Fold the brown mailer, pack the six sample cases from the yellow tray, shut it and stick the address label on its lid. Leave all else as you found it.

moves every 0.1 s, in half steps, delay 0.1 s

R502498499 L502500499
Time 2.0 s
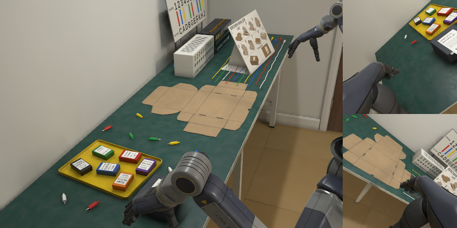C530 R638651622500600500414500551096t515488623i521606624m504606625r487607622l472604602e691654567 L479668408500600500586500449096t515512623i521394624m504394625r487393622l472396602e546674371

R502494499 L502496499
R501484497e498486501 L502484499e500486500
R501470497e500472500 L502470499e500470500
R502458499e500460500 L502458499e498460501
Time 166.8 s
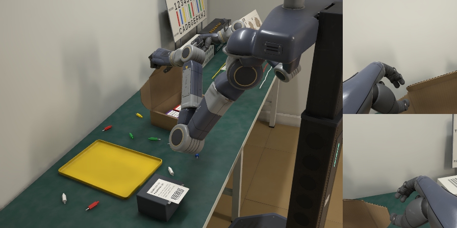C530 R522656670436565458434482573031t515523625i524570626m506570625r490540566l478539559e623666626 L480642592481580557578548459032t515476625i523430626m507430625r490460566l478461560e503668498

L447512443515506471500e532514448
L448520450513506470500
L447534470515508468500
R499502496 L447548491515508471500
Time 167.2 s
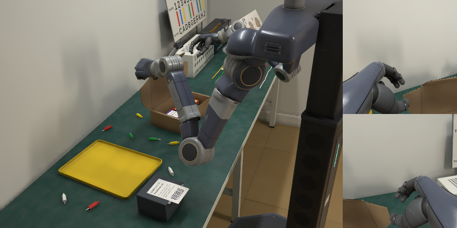C530 R522656670436565458434482573031t515523625i524570626m506570625r490540566l478539559e623666626 L469646581502575566585533460031t515476625i523430626m507430625r490460566l478461560e511672486

R489510491 L451556508513506475500
R481518485 L458558519511504477500
R478520484 L467550521508502482500
R481518485e496502498 L476536515506502489500
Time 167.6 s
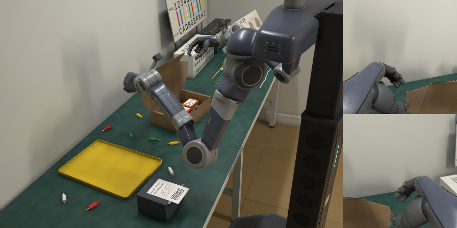C530 R519659668436565458434482573031t515523625i524570626m506570625r490540566l478539559e622667625 L459658584519567572589520458031t515476625i523430626m507430625r490460566l478461560e513673485

R491510489 L490518506503502495500
R500502497500500500500
hold
hold
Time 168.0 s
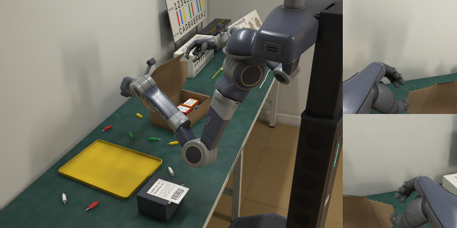C530 R517661666436565458434483573031t515523625i524570626m506570625r490540566l478539559e622668625 L457661586522565573589517457031t515476625i523430626m507430625r490460566l478461560e513673486

R502498499
hold
L503498500
hold
R503498500
hold
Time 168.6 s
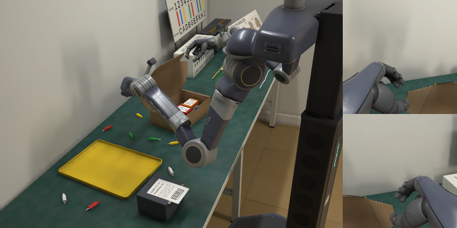C530 R517661666436565458434483573031t515523625i524570626m506570625r490540566l478539559e622668625 L457661586522565573589517457031t515476625i523430626m507430625r490460566l478461560e513673486

hold
hold
R494508490t500507500i500494500m500495500 L505508509t500494500i500506500m500505500
R485518483 L509518519
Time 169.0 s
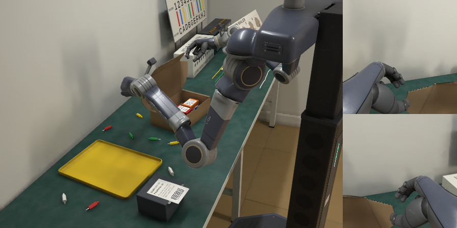C530 R517661667436565458434483573031t515524625i524570626m506570625r490540566l478539559e622668625 L457661586522565573589518458031t515476625i523430626m507430625r490460566l478461560e513673486

R479524482t500506500i500493500m500495500 L512524526i500506500m500505500
R477524480t500506500i500493500m500495500 L514526528t500495500i500506500m500505500
R481522482t500506500i500494500m500495500 L513522523t500496500i500506500m500505500e504502505
R488516486t500506500i500493500m500495500 L509516516t500495500i500506500m500505500
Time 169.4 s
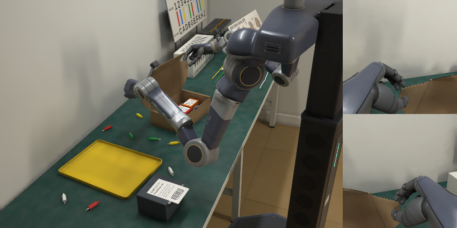C530 R512667663436565458434483573014t515532625i524561626m506563625r490540566l478539559e620670622 L460667592522565573589517457016t515469625i523438626m507437625r490460566l478461560e515675488

R494506490t500506500i500493500m500495500 L505508506t500495500i500506500m500505500
Rt499506499i500493499m500495500 Lt500495500i500506500m500505500
Rt499506499i499497499m500495500 Lt500495500i500507500m500505500
R503500497500502500500t500502499m500495500 L503498497502498499500t500495500m500505500
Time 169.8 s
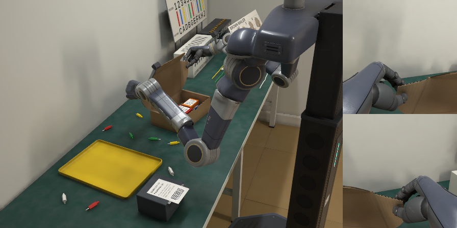C530 R511668661436565458434483573002t515538625i524554626m506556625r490540566l478539559e619670621 L461668594522565573589517457004t515463625i524445626m507443625r490460566l478461560e515675489

R509500492497514497500m500495500 L510498494499484496500t500495500i500503499m500505500
R515500487493528495500t501512496i499492498m500495497r500500499l501500499 L519500491496472493500t500493497i499506497m499503498l501500499
R517498483490530495500t502524490i497487495m499491494r500500497l501500497 L522500491496470490500t502481492i497511495m499507495r500500498l501500498
R514498482492528497500t504532484i496485493m498486491 L520498493499472490500t504471486i496515494m498513492r500500497l501500497
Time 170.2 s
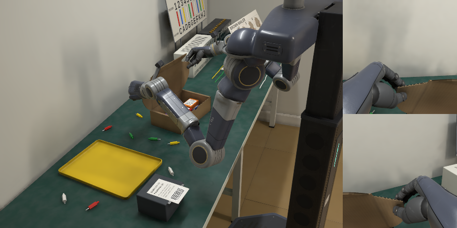C530 R513668660433565465444487582000t515540624i524552626m507555626r490540565l479539559e620673617 L463668593514565574595513470000t515461625i524448626m506446626r490460566l479461559e520677490

R510498484493526495500t504531485m498485491r500500497 L519498494498474491500t505470485i496515493m499515491r500500497
R510500484493526495500t506529486m501484491r500500497l500500498 L519500494498474491500i495515493r500500497l501500497
R510500484492526497500l500500498 L520500496501474492500r500500497
R508500482492526497500t508530485i500486494r500500497l500501498 L523500499501474492500t508470485r500500497l500500498
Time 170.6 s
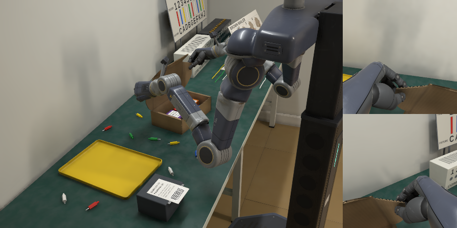C530 R515668657428565475462493592000t511541624i520552625m500555625r490540561l479539556e619677609 L466668592504565575599506490000t512461624i527452625m501446625r490460562l479461556e526679493

R507500481492524499500r500500497l501501498 L523500501501474492500m504516491r500500497l500500498
R507500478492524499500 L523500501501476492500
R504500475492524499500t507529486m504484491r500501498l500501498 L525500504503476492500i492514493r500499498l500499498
R500500473492524499500 L527500506503476492500t507471486i492515493m499516492r500499498l500499498
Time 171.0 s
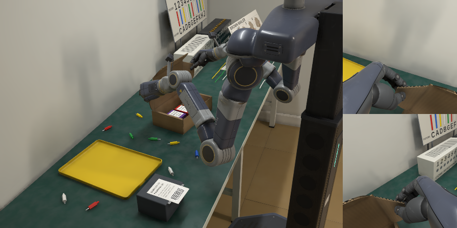C530 R517668654425565486481499598000t512541624i522552625m501554625r491540559l479540553e617680602 L469668591492565575599500510000t513459623i527451625m507445625r490460559l479461554e529680496

R498500473490524501500 L526502509503476492500
R498500473490524501500i498484492m498486492r499501499l500501498 L525502510505476493500t508472486i493517492m499516491r499499499l500499499
R498500473491524502500e492500499 L524504509505476493500
R496500474493524504500 L523506511503476492500
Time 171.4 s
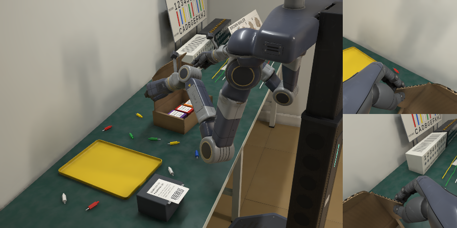C530 R517669650423564497501506600000t516541624i527552625m508553624r490541557l478542551e615681598 L473668591481563575595494530000t512459623i523449626m505446625r490459557l479459552e528680499

R495500473493522504500t502530485i492485493m497488493r500501499 L525504513503476492500t509472486m499514492r500498499l500499499
R492500473493522504500 L523504514505476493500
R492500473493522504500 L520506514508476493500e474490528
R490502474493522504500 L520506514508476493500e475488530
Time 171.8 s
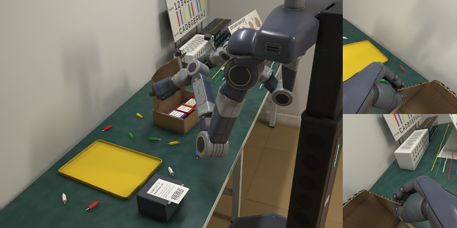C530 R517669647422562509521512597000t517540624i529552625m509553624r490542556l478542551e613681598 L476668593469562572587488548000t513459624i523448626m507447624r490457556l478458551e525679505

R489502472494522505500 L522506516506478495500
R486502472494518505500 L520506517506480495500
R485502471491504508500i491484492m496488494r500501500 L520508520509492492500t509471485m498512494
R485506468491492511500 L520510520510506494500
